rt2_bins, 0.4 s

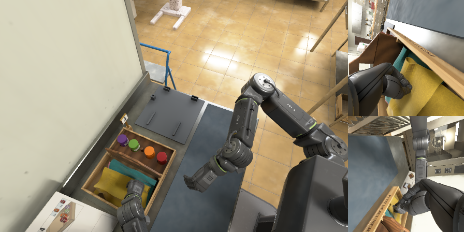R 428 98 193, 58 6 -81, -4 100 4, 0, tips 12 37 103, 18 44 105, 3 41 105, -10 42 103, -23 43 92. L 634 228 24, 45 20 -87, -16 98 15, 0, tips 10 -38 103, 17 -40 105, 4 -41 106, -11 -39 103, -23 -40 92. Base. Camera 391 239 857, 29 -44 -85, -86 -51 -3

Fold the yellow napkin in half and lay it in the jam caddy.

0 128 128 128 128 128 128 255 128 128 128 128 128 128 128 128 128 128 128 128 128 128 128 127 135 128 132 128 128 254 128 128 128 128 128 128 128 128 128 128 128 128 128 128 128 128 128 128
